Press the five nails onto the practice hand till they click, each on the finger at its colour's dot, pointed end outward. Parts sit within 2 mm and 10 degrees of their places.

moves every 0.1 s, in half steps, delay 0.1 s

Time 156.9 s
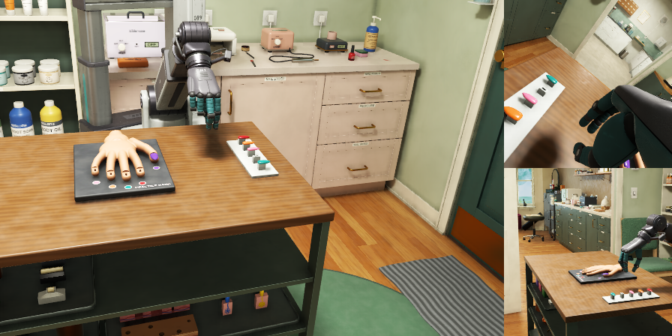C525 R484607537502600494530494405023t515529622i524566623m506566623r492531578l482532570e465573585

R567528552506500501500
R554528541506500501500
R540528531506500501500
R528524521506500501500
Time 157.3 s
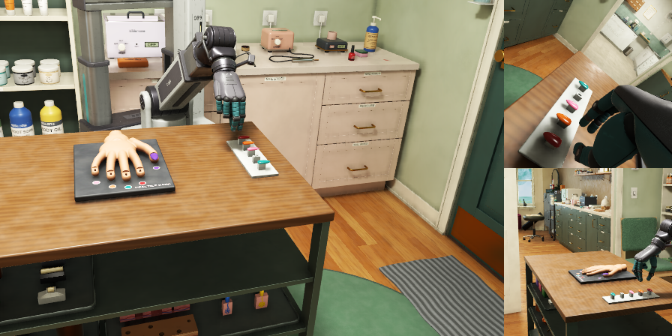C525 R498612549501600498530498405023t515529622i524566623m506566623r492531578l482532570e477577594

R519518513
R509510504
hold
R500502498
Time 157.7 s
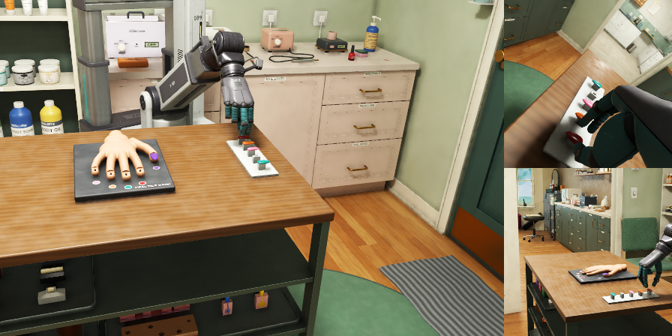C525 R502616553500600500530500405023t515529622i524566623m506566623r492531578l482532570e480580597

hold
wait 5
R502508498
R502514498
R502518498
